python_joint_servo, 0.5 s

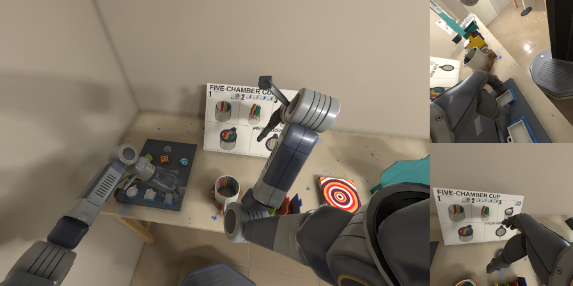R joints -25 36 41 126 -27 -107 20, 456 -282 1096, 27 25 -93, 64 -77 -2, 96, tips 15 -12 123, 21 106 124, 4 106 125, -13 107 122, -28 104 102. L joints 29 40 -66 65 73 -86 -92, 435 74 831, 0 0 -100, 44 90 0, 32, tips 15 -23 125, 24 -70 125, 6 -70 125, -10 -40 62, -22 -39 55. Torso joints 661. Base. Camera 107 -19 1516, 61 -16 -78, -25 -97 0
right.servo_j([-0.433, 0.625, 0.717, 2.195, -0.464, -1.875, 0.351])
right.gripper.move(0.096)
right.move_thumb(0.015, -0.012, 0.123)
right.move_index(0.021, 0.106, 0.124)
right.move_middle(0.004, 0.106, 0.125)
right.move_ring(-0.013, 0.107, 0.122)
right.move_little(-0.028, 0.104, 0.102)
left.servo_j([0.506, 0.699, -1.143, 1.142, 1.277, -1.498, -1.598])
left.gripper.move(0.032)
left.move_thumb(0.015, -0.023, 0.125)
left.move_index(0.024, -0.070, 0.125)
left.move_middle(0.006, -0.070, 0.125)
left.move_ring(-0.010, -0.040, 0.062)
left.move_little(-0.022, -0.039, 0.055)
torso.move(0.661)
base.move(0.000, 0.000, 0.000)

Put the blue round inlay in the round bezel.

left.servo_j([0.537, 0.772, -1.129, 1.297, 1.330, -1.598, -1.457])
left.move_thumb(0.015, -0.024, 0.125)
left.move_ring(-0.010, -0.041, 0.066)
left.move_little(-0.021, -0.039, 0.058)
